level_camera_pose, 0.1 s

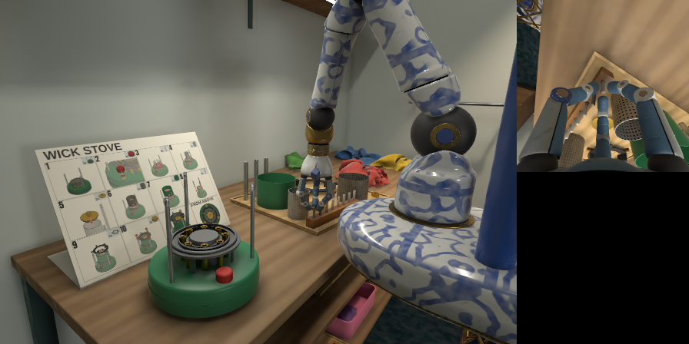R 164 320 860, 0 100 1, -73 -1 68, 16, tips 0 -15 147, 14 8 146, -14 8 146. Base. Camera 394, 0 25 97, 100 -1 0
R541580465500600501427499568016t500500500i500500500m500500500 B500500500

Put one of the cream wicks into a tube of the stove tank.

R541581465499600501427499568008t500505500i496498500m503499500
